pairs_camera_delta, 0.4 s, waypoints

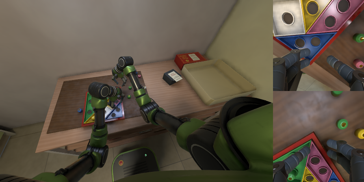R -135 -63 811, 0 60 80, 97 19 -15, 33, tips 0 -25 145, 12 25 147, -12 24 146. L -127 87 674, 0 59 81, 69 -58 43, 32, tips 0 25 145, 12 -25 146, -12 -24 147. Base. Camera 714, 0 -60 -80

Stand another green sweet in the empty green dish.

R: position x=+1 y=+0 z=+0 grip=+1 thumb thumb_x=+0 thumb_y=+0 thumb_z=+0 index index_x=+0 index_y=+0 index_z=+0 middle middle_x=+0 middle_y=+0 middle_z=+0 | L: position x=+1 y=+0 z=+0 thumb thumb_x=+0 thumb_y=-1 thumb_z=+0 index index_x=+0 index_y=+0 index_z=+0 middle middle_x=+0 middle_y=+0 middle_z=+0 | base forward=+3 left=-80 turn_left=+0.0
